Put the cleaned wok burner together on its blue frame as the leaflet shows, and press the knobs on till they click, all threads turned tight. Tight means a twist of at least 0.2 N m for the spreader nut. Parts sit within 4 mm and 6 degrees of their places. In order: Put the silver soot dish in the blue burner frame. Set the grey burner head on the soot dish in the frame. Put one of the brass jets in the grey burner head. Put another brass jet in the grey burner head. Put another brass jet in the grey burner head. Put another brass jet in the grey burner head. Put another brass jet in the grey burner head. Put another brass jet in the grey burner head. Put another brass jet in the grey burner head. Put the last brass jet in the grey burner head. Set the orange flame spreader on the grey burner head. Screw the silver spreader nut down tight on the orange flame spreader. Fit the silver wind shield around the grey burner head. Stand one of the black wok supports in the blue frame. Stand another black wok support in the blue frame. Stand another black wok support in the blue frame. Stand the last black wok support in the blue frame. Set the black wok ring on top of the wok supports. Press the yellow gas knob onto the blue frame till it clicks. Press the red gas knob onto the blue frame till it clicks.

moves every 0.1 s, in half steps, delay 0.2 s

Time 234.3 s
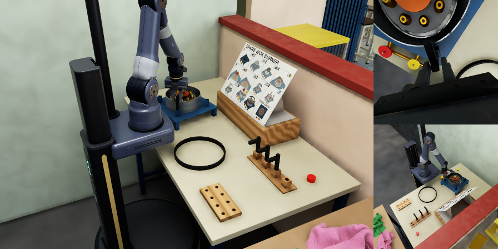C532 R480701634500600503598500480026e459570597

R524444476500486500500
R544452454500474500500
R556470440498468500500
R560486436498466500500
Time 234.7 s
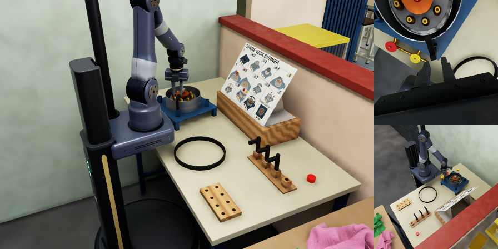C532 R485690630500600503599500490026e453567584

R562496434498464500500
R562502434498464500500
R562504434498462500500
R562506436500462500500
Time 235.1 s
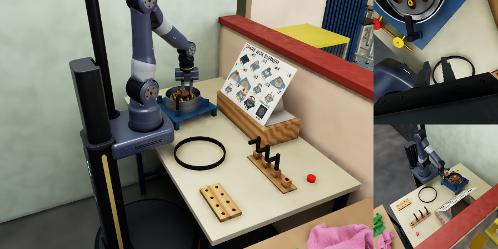C532 R496688618499600502599501513026e454567581

R562506434500464500500
R562506434498464498503
R562506436498464498500
R562508436498464500500
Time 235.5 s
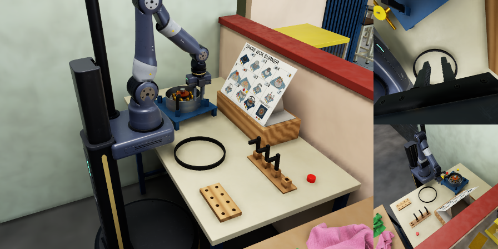C532 R511689602499600502590500543028e461568580

R562508434498462500500
R562506434500462498500
R562506434500464498500
R562506434498464500500
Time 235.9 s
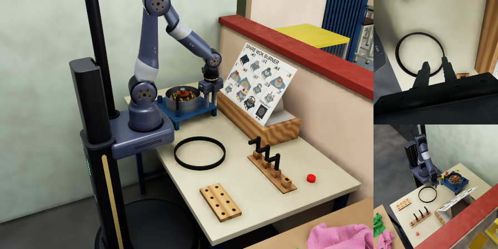C532 R525690588499600502575500566029e470569578

R562508436498464500500
R562508436498464498500
R560506436500464498500
R560506436500464500500
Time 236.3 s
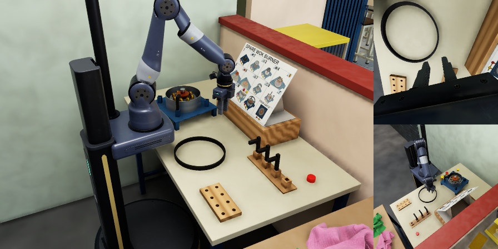C532 R537691576499600501557500582029e481573574

R560506436498464500500
R560506436498464500500
R560504436500464498500
R560504436500464498500
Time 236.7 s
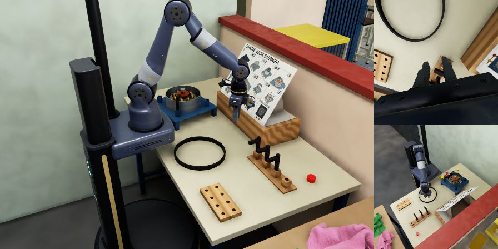C532 R552692561499600500530500595029e491578568

R560506438500464500500
R560506438500464500503
R558506438500464498500
R560506436500464498500
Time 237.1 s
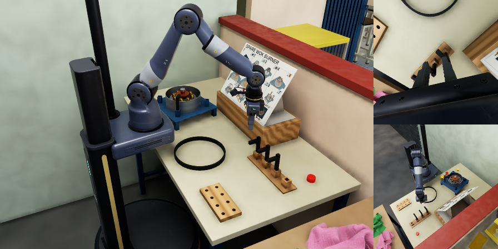C532 R566694547499600500503500600029e501585562

R560512438500464498500
R558516438498464498500
R554524442498468500500
R548532448500472500500
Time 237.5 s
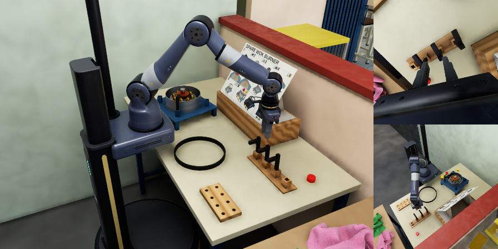C532 R579696533500600500475500597032e510595555

R532536466500480498500
R516532482500490498500
R504518496
hold
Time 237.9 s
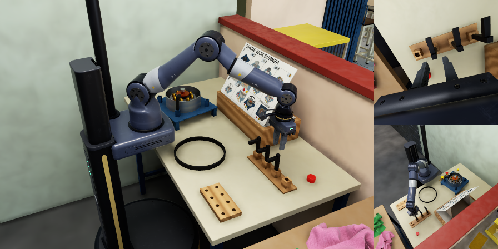C532 R587703525499600500461499592032e517606549

hold
hold
hold
hold
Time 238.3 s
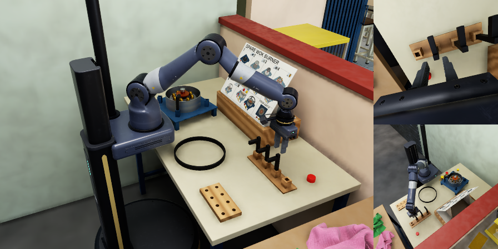C532 R587704525500600500461500592032e517606549

R496498502
hold
R496496502
hold
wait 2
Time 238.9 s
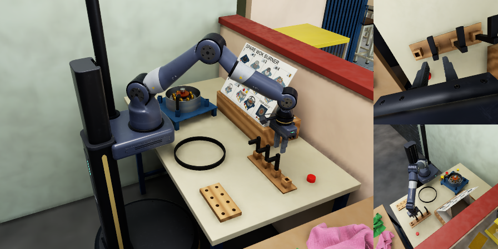C532 R587704525500600500461500592032e517605550

R496518500500500496500
R496536500502500494500
R496544500
R498544500
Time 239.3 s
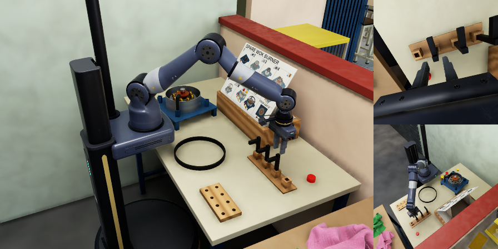C532 R586708525502600501461500592032e517606549

R498540500
R498532500
R500516500
hold
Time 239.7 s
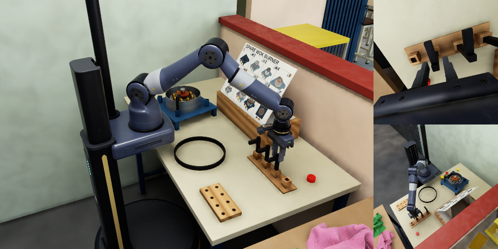C532 R586717525502600501461500592032e520611548

R498498502
R498500502500500500468
hold
R498498500
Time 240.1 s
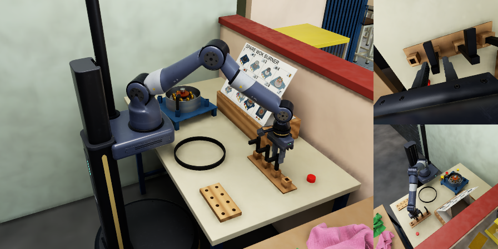C532 R587718525502600501461500592032e520611548

hold
hold
hold
hold
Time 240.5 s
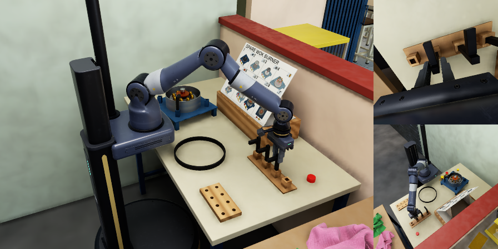C532 R587717525502600501461500592015e520611548

hold
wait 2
R498480500
R498458500
R498442500
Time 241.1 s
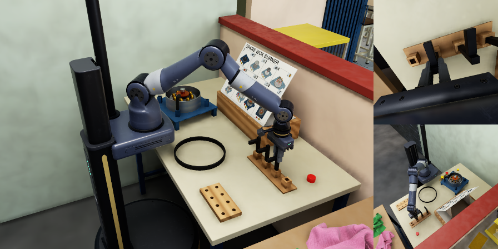C532 R587716525502600501461500592014e520610548

R498434500
R494420504
R488410510
R474408524500504500500
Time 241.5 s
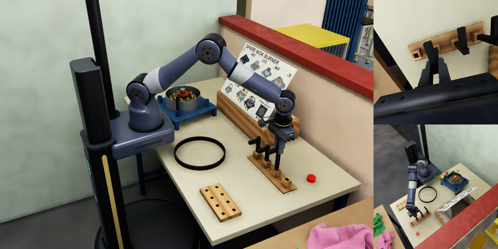C532 R586700526503600501461500592014e515603550

R456416538500506500500
R438442552500508500500
R426466564500512500500
R424486574500512502500
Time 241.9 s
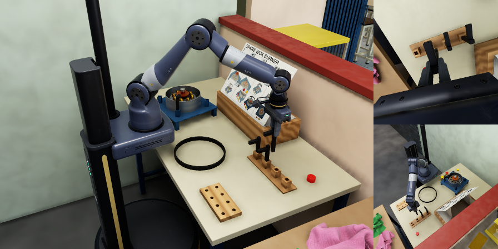C532 R575685535503600501466500594014e504590556

R430496580500512502500
R436502586500512502500
R440502590500512500500
R446502592500512500500
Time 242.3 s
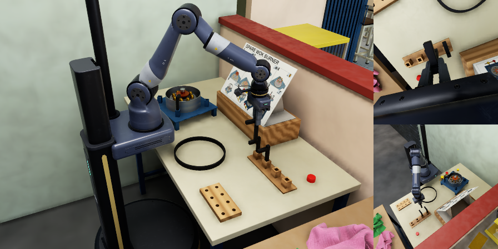C532 R562685550502600500474500596014e493579565

R450502596502514502500
R453502598502514502500
R455502598500512500500
R458502596500512500500
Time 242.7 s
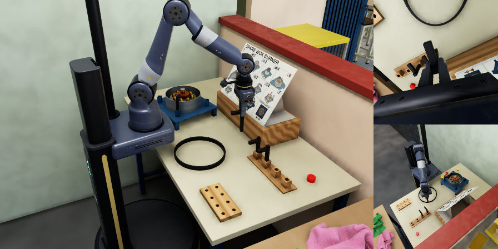C532 R550686574502600500485500599014e485575573

R459502598502512502500
R459504600502512502500
R461504600500512500500
R463502600500512500500
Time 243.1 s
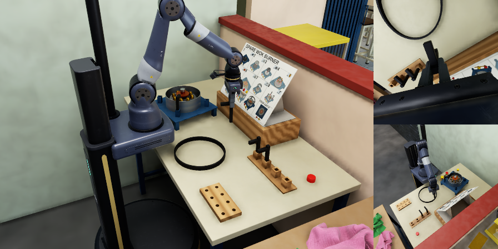C532 R540687595501600500494500600014e479573581

R463502600502512502500
R465504600502514502500
R465504602502514500500
R465502602502512500500
